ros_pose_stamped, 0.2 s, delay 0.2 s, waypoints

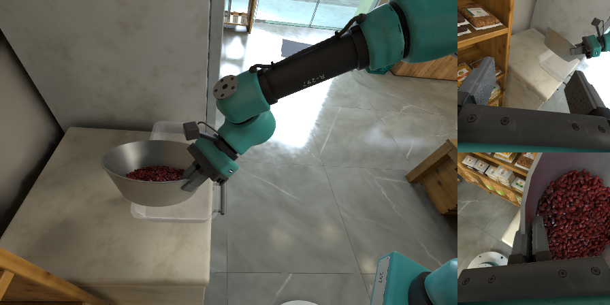R 654 15 233, 29 76 -58, 94 -33 3, 3. L 411 327 383, 93 -32 -16, -31 -95 8, 94. Camera 473 215 656, 29 -59 -76, -84 -54 10
right_pose: {position: {x: 0.6542, y: 0.0146, z: 0.2331}, orientation: {x: -0.721, y: -0.518, z: -0.384, w: 0.254}}
right_gripper: {position: 0.0032}
left_pose: {position: {x: 0.4113, y: 0.3270, z: 0.3827}, orientation: {x: 0.756, y: -0.096, z: 0.633, w: 0.135}}
left_gripper: {position: 0.0940}

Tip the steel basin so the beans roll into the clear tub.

right_pose: {position: {x: 0.6329, y: -0.0040, z: 0.2395}, orientation: {x: -0.716, y: -0.488, z: -0.392, w: 0.308}}
right_gripper: {position: 0.0001}
left_pose: {position: {x: 0.4114, y: 0.3269, z: 0.3827}, orientation: {x: 0.756, y: -0.095, z: 0.633, w: 0.134}}
